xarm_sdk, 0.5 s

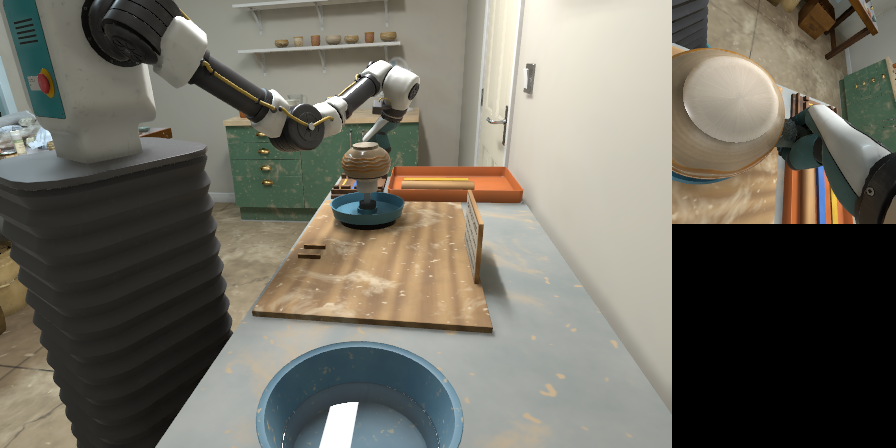R 570 -295 134, 12 -20 -97, 2 98 -20, 0, tips 15 47 120, 23 59 125, 4 57 125, -12 53 121, -27 55 109. Base. Camera -405 -890 412, 73 58 -36, 60 -80 -5
arm.set_servo_cartesian([570.0, -295.3, 133.6, -168.1, 7.1, -179.4])
arm.set_gripper_position(0)
arm.move_thumb(15.4, 47.5, 120.4)
arm.move_index(22.7, 58.6, 125.4)
arm.move_middle(4.4, 56.7, 124.5)
arm.move_ring(-12.0, 52.6, 121.3)
arm.move_little(-27.1, 54.7, 109.2)
base.move(0.0, 0.0, 0.0)

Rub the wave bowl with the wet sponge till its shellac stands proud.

arm.set_servo_cartesian([557.8, -343.7, 113.2, -168.0, 2.1, -190.2])
arm.move_thumb(18.4, 65.7, 111.2)
arm.move_index(20.3, 41.5, 118.4)
arm.move_middle(4.8, 49.3, 121.1)
arm.move_ring(-12.0, 52.5, 121.3)
base.move(0.1, 0.3, 0.0)
